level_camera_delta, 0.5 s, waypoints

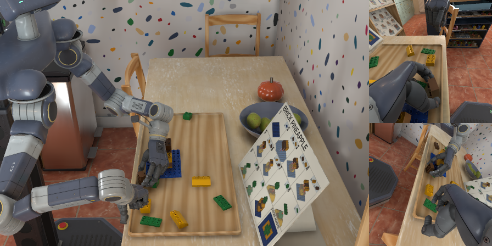R -177 905 929, 0 100 0, 25 0 97, 20, tips 17 23 106, 17 72 107, 6 43 74, -10 40 66, -22 39 59. L -161 959 1159, -48 85 -21, -41 0 91, 47, tips 15 -15 124, 24 -78 125, 6 -78 125, -10 -40 66, -21 -39 60. Base. Camera 1734, -1 54 84, 100 2 0

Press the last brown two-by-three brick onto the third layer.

R500500500500500500499t500501500i500500500m500500500r500500500l500500500 L500498501500500500491t500494500i500505500m500505500r500500500l500500500 B500500500
